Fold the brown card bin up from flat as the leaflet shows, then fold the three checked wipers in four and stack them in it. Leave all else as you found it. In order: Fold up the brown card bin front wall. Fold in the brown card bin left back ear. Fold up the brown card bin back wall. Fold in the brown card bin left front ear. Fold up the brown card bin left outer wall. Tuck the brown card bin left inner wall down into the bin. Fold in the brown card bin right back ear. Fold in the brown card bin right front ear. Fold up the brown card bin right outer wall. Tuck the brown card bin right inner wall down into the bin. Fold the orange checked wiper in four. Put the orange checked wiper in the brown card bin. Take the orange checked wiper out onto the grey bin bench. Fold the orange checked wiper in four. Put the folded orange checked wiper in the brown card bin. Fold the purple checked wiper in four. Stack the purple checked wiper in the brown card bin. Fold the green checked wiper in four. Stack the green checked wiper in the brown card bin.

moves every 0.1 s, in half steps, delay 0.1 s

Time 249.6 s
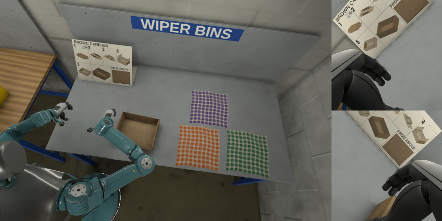C563 R423757362501600508506492599056t515512625i521582625m504582625e477731294 L358757371501600508488508401056t515489624i521418626m504418625e294749334

R472500507
hold
R500500500500500500500
hold
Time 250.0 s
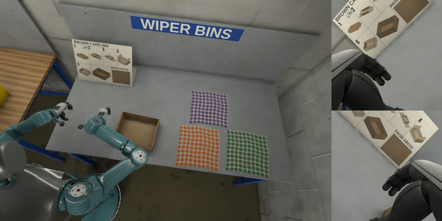C563 R418757364501600509513491599056t515512625i521582625m504582625e474732297 L359757371501600508488508401057t515489624i521418626m504417625e294749334

hold
hold
B500497500
B500491500
B500485500
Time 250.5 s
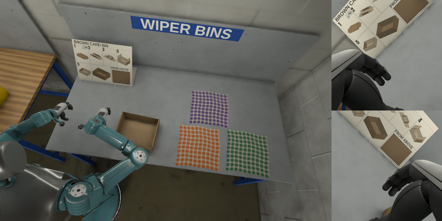C563 R419757363501600509513491599056t515512625i521582625m504582625e475732297 L360757371501600508488508401057t515489624i521418626m504417625e295749333

B500479500
B500473499
B500468499
B500463500
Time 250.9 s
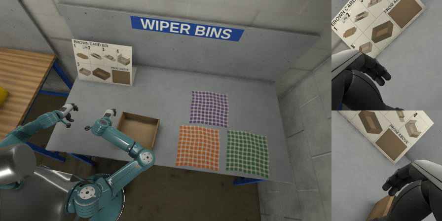C563 R431757361501600509513491599056t515512625i521582625m504582625e487732294 L372757369501600508488508401057t515489624i521418626m504417625e307749331

B500457500
B500452500
B500448500
B500445499
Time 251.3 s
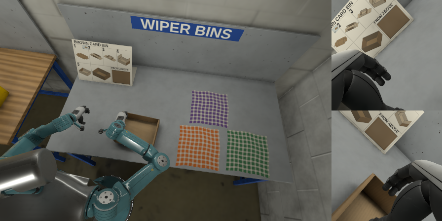C563 R451757356501600509513491599056t515512625i521582625m504582625e507732289 L392757364501600508488508401057t515489624i521418626m504417625e327749326

B500441499
B500438499
B500435500
B500433500
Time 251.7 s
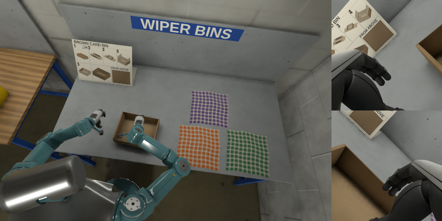C563 R479757350501600509513491599056t515512625i521582625m504582625e535732283 L420757358501600508488508401057t515489624i521418626m504417625e354749321

B500431499
B500430499
B500429500
B500429500
